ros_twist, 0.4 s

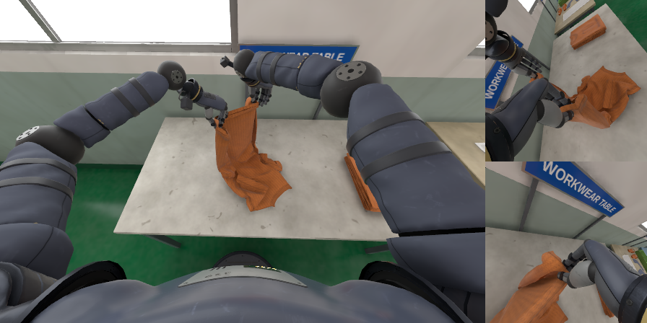R 733 -59 368, 0 0 -100, 80 -60 0, 2, tips 17 34 125, 21 51 126, 4 51 125, -13 48 122, -28 49 109. L 590 91 367, 0 0 -100, -32 95 0, 0, tips 15 -35 124, 22 -49 125, 3 -49 127, -13 -49 123, -28 -90 109. Base. Head 0 55. Camera 123 0 792, 57 0 -82, 0 -100 0

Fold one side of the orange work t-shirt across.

right_twist: {linear: {x: 0.000, y: 0.000, z: 0.000}, angular: {x: 0.00, y: 0.00, z: 0.00}}
right_gripper: {position: 0.049}
right_thumb: {thumb_x: -0.005, thumb_y: -0.107, thumb_z: 0.014}
right_index: {index_x: 0.004, index_y: 0.094, index_z: 0.012}
right_middle: {middle_x: -0.001, middle_y: 0.082, middle_z: 0.007}
right_ring: {ring_x: -0.001, ring_y: 0.086, ring_z: 0.003}
right_little: {little_x: 0.002, little_y: 0.081, little_z: 0.001}
left_twist: {linear: {x: 0.000, y: 0.000, z: 0.000}, angular: {x: 0.00, y: 0.00, z: 0.00}}
left_gripper: {position: 0.000}
left_thumb: {thumb_x: 0.000, thumb_y: 0.000, thumb_z: 0.000}
left_index: {index_x: 0.000, index_y: 0.000, index_z: 0.000}
left_middle: {middle_x: 0.000, middle_y: 0.000, middle_z: 0.000}
left_ring: {ring_x: 0.000, ring_y: 0.000, ring_z: 0.000}
left_little: {little_x: 0.000, little_y: 0.000, little_z: 0.000}
cmd_vel: {linear: {x: 0.000, y: 0.000}, angular: {z: 0.000}}
head: {pan: 0.00, tilt: 0.00}
